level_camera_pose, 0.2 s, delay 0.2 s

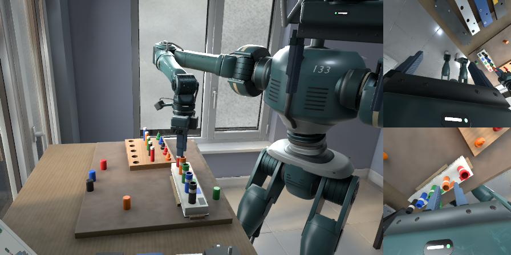R -15 379 850, -1 100 -1, 21 1 98, 31. L 206 86 417, 0 100 0, -71 0 70, 110. Base. Camera 509, 1 34 94, 100 -4 0
R496595463499600499521501598031 L552522354500600500429500570110 B500500500

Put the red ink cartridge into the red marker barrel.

R481592477499600500505500600031 L551521354
